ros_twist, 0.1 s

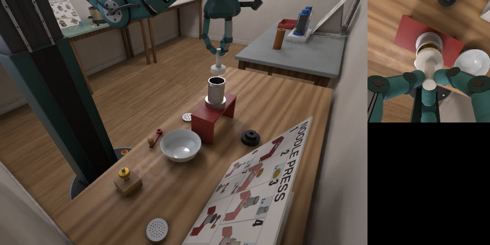R 573 178 317, 0 0 -100, -23 -97 0, 13, tips 0 -14 152, 14 8 152, -12 7 152. Base. Camera 766 -405 526, -38 67 -64, 88 46 -5

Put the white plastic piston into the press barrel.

twist: {linear: {x: -0.007, y: -0.005, z: -0.060}, angular: {x: 0.00, y: 0.00, z: 0.00}}
gripper: {position: 0.000}
thumb: {thumb_x: 0.000, thumb_y: 0.000, thumb_z: 0.000}
index: {index_x: 0.000, index_y: 0.000, index_z: 0.000}
middle: {middle_x: 0.000, middle_y: 0.000, middle_z: 0.000}
cmd_vel: {linear: {x: 0.000, y: 0.000}, angular: {z: 0.00}}
